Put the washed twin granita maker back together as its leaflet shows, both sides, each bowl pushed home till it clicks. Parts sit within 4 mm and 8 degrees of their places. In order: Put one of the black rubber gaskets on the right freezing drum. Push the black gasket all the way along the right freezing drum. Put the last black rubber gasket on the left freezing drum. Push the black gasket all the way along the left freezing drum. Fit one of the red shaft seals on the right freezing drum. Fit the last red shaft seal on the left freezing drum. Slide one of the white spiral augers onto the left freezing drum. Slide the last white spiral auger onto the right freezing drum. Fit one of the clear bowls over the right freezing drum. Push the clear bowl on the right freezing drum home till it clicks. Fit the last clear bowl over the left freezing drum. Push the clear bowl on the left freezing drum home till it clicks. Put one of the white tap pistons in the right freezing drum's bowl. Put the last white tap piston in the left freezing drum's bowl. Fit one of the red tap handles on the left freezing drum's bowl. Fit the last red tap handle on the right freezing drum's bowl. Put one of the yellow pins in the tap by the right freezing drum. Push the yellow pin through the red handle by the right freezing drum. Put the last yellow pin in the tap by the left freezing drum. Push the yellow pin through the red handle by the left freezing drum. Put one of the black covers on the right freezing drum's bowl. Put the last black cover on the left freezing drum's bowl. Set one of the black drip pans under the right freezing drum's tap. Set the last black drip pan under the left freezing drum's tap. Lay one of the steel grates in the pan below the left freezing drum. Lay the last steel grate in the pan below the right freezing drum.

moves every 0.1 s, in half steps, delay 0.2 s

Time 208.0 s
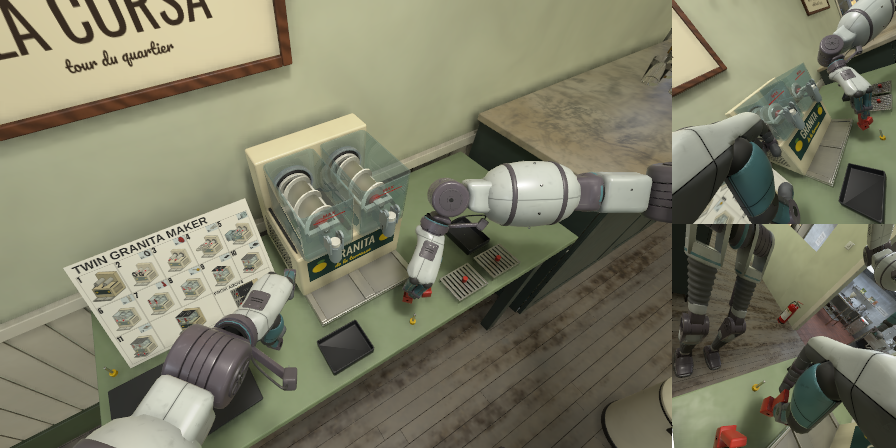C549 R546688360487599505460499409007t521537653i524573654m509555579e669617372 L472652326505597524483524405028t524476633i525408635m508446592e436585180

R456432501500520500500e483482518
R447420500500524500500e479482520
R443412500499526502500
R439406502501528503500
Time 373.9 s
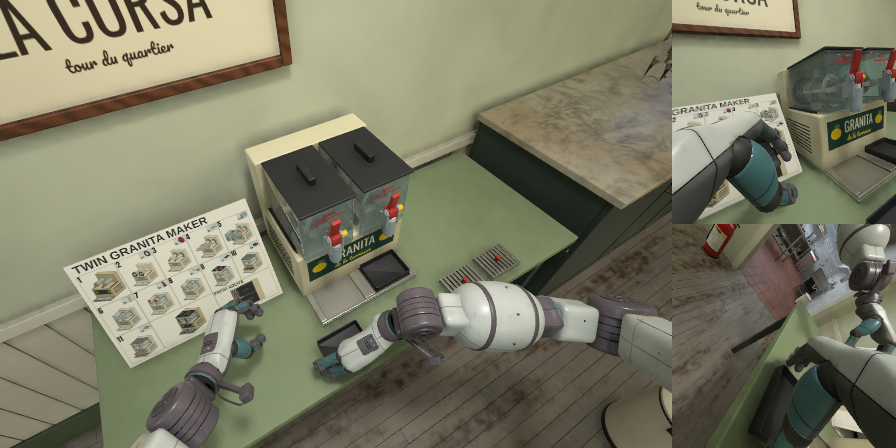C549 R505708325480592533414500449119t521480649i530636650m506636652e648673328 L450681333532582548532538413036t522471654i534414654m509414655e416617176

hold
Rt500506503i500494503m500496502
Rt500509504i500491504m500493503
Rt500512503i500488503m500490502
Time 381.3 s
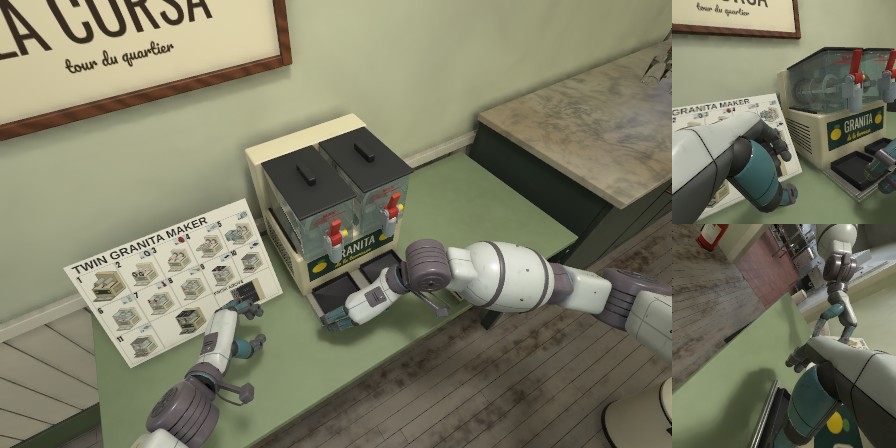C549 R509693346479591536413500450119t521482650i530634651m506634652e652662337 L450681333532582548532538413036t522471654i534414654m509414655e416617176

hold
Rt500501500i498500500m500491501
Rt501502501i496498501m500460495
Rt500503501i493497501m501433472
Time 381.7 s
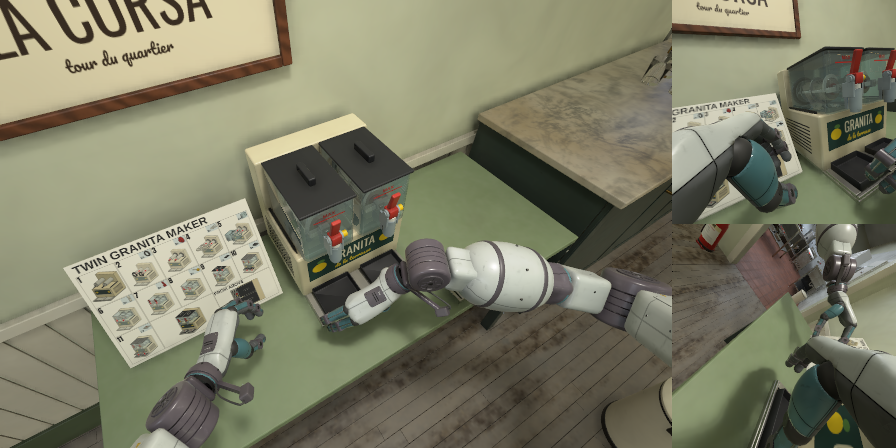C549 R509693346479591536413500450119t521482650i530634651m506634652e652662338 L450681333532582548532538413036t522471654i534414654m509414655e416617176

Rt500504502i493496501m502438452
Rt500503501i496497501m502465451
hold
hold
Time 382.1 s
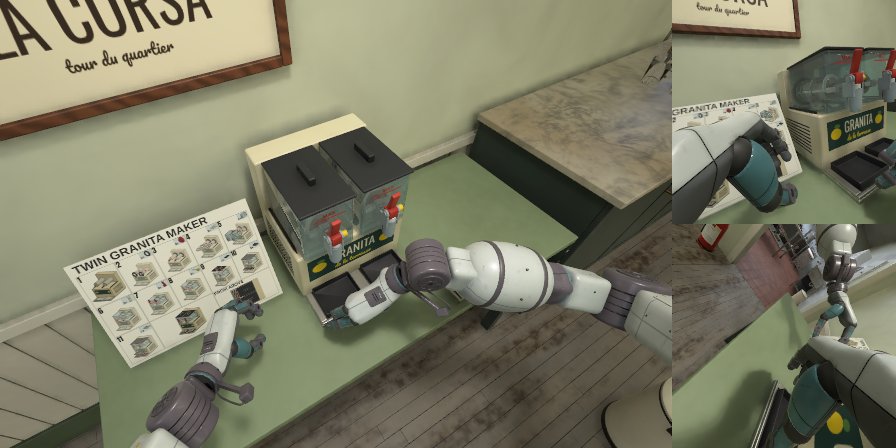C549 R509693346479591536413500450090t521485651i522630652m507560614e652662338 L450681333532582548532538413036t522471654i534414654m509414655e416617176

Rm500499495
hold
hold
hold
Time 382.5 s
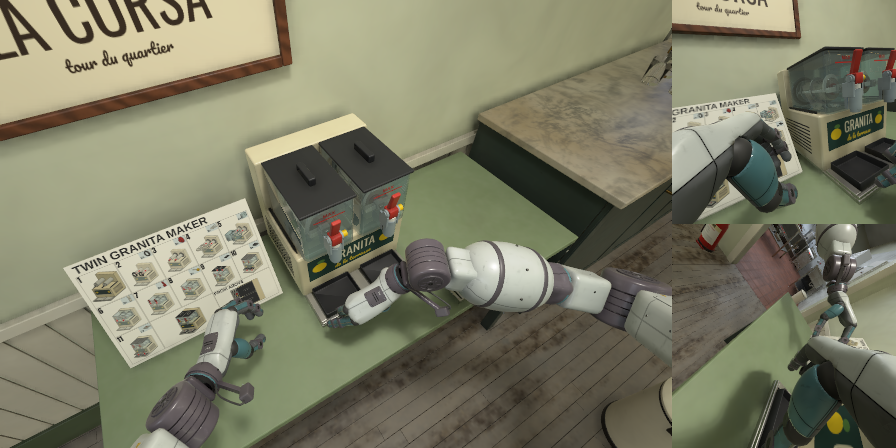C549 R509693346479591536413500450085t522487652i522629653m508555594e652662338 L450681333532582548532538413036t522471654i534414654m509414655e416617176

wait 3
R521502507t500508502i500498501
R546504517498502499500t500512502i500495502
R569504528t500514501i500492501
R583506533497502501500t500512500i500490501
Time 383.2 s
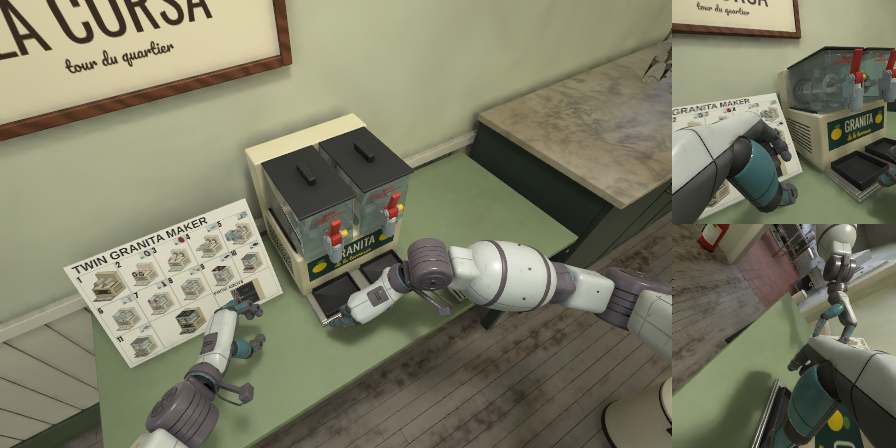C549 R512693347479591536413500450080t522491653i522628653m508555593e653661337 L450682333532582548532538413036t522471654i534414654m509414655e416617176

R592506536497504501500t500510500i500491500
R594506537t500510500i500493499
R596506538497502501500t500510500i500493499
R596508538497502501500t499510500i499492500
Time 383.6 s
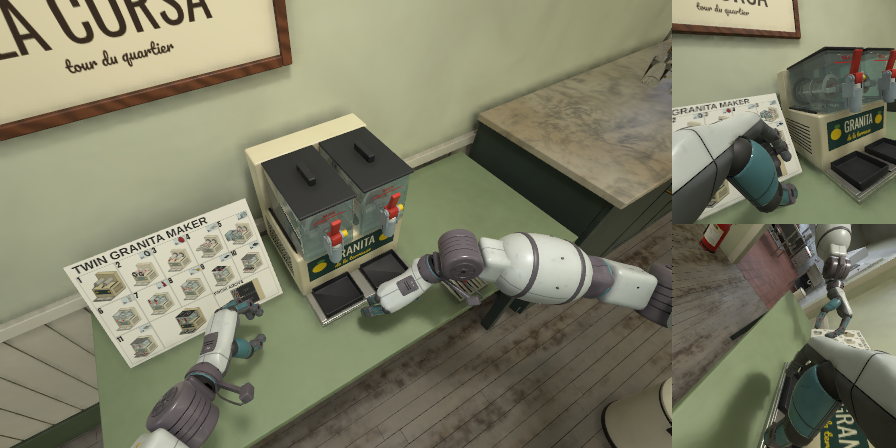C549 R527694353480591535412499452059t522505653i522615656m508555593e670655335 L450681333532582548532538413036t522471654i534414654m509414655e416617176

R596508538498504499500t500510500i500491500
R596508538498504499500t500509500i500490500
R596508538t500508500i500490500
R595506540497502501500t500508500i500490500
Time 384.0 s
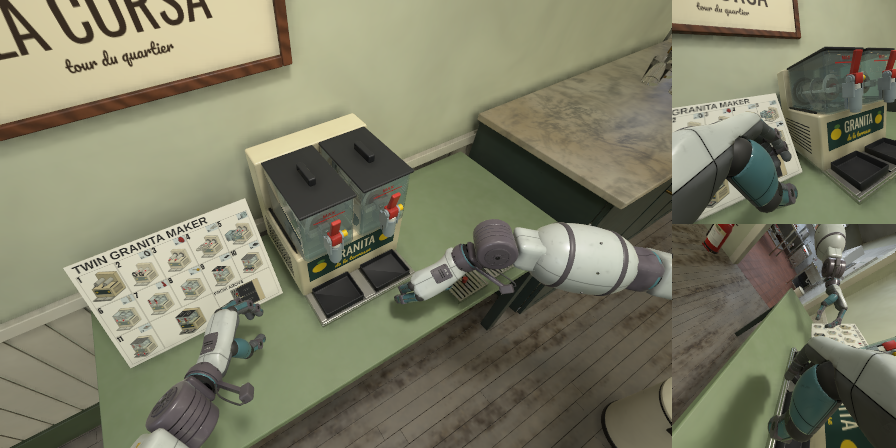C549 R550696362480592534411498454039t521519653i522604655m508555593e689643331 L450681333532582548532538413036t522471654i534414654m509414655e416617176

R594506537t500508500i501490500
R594506537497504501500t500507500i501489500
R591506535t500503500i500494500
R584506534498502499500t500503500i500494500
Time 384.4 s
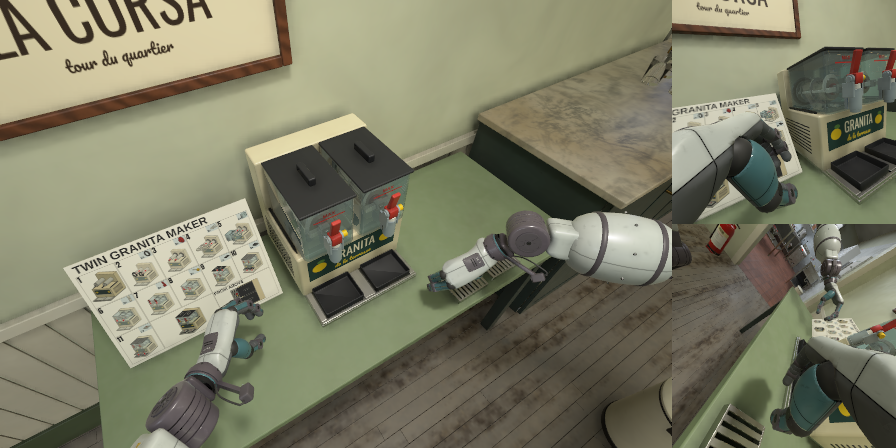C549 R570697370480592533410496456023t521529654i522591655m508554593e704629325 L450681333532582548532538413036t522471654i534414654m509414655e416617176

R568506527498502499500t501505499i501494499m500500499
R547504519498502499500t500501500i500498500m501500500
R525502509m500500501
Ri500501500m500500501
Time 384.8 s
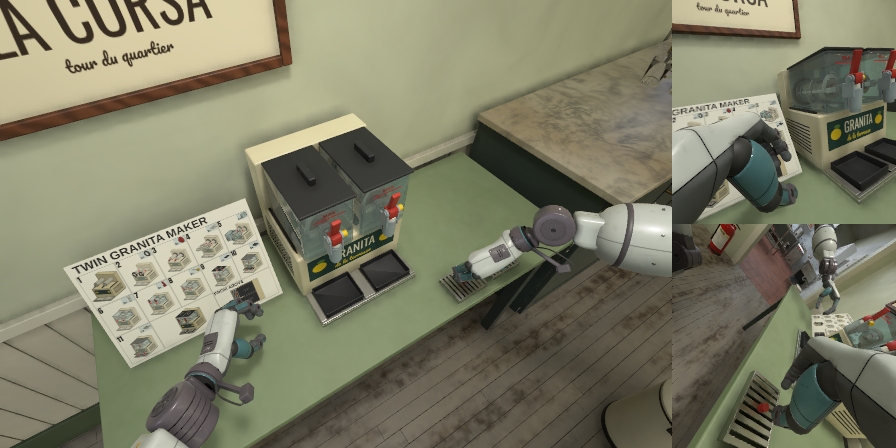C549 R585698376480593532410496457016t522533653i523584655m508554592e713617321 L450681333532582548532538413036t522471654i534414654m509414655e416617176

hold
hold
hold
R500522500e495504504
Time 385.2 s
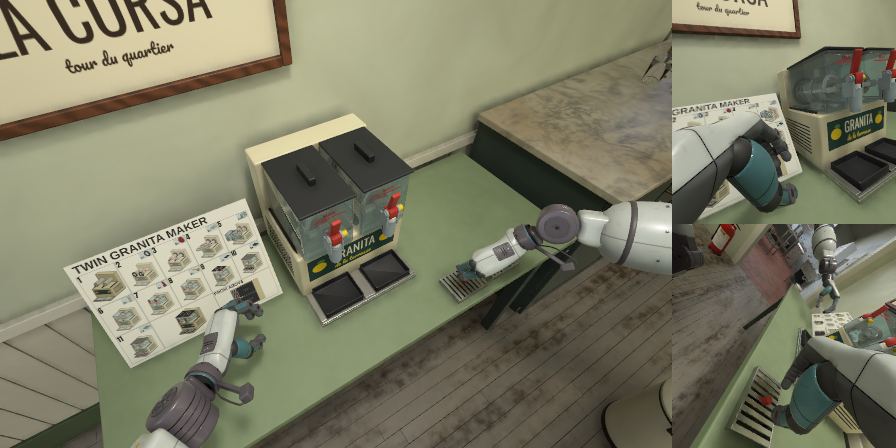C549 R589698378481593532409496458016t521532654i523584655m508554593e714615320 L450681333532582548532538413036t522471654i534414654m509414655e416617176

R500542500e492518502
R499544502
R500534500
R500518500
